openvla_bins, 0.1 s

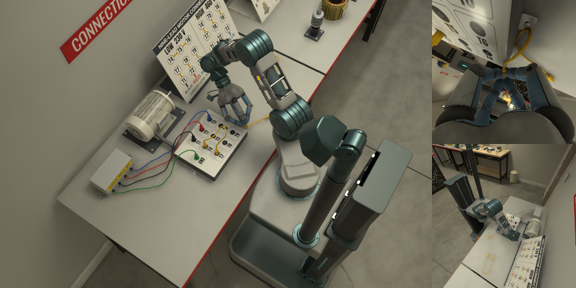R 109 -90 1684, 48 84 25, 87 -50 2, 7, tips 0 -17 157, 19 0 157, 0 9 153, -10 0 153. Base. Camera 1539, -5 -46 -89

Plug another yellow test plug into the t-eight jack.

127 130 129 128 128 128 0 128 126 129 130 128 129 128 131 129 126 128 129 128 128 128
